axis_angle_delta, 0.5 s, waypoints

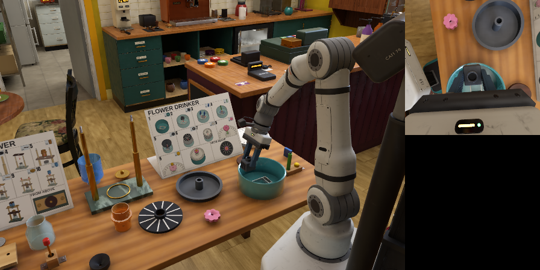R 420 -85 140, 7 34 -94, 94 -34 -5, 39. Base. Camera -173 786 818, 61 -63 -48, -73 -69 -1

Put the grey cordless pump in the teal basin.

position: -2.5 -6.2 -6.7; rotation: -0.04 0.04 1.00 1.9; gripper: 0.0
base: 0.0 0.0 0.0
